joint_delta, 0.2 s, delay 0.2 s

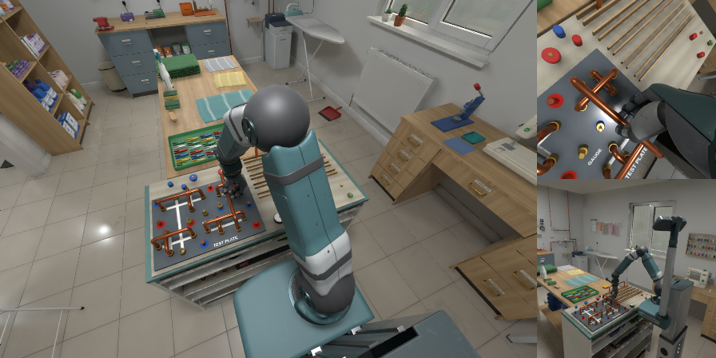R joints -14 28 115 38 103, 497 136 118, -2 60 -80, 1 -80 -60, 9, tips 15 36 124, 24 61 125, 6 61 125. Torso joints 727. Base. Head -21 51. Camera 11 146 792, 58 -22 -78, -35 -94 0

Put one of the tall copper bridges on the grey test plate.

R500506497497500491t502517494i499491497m499490496
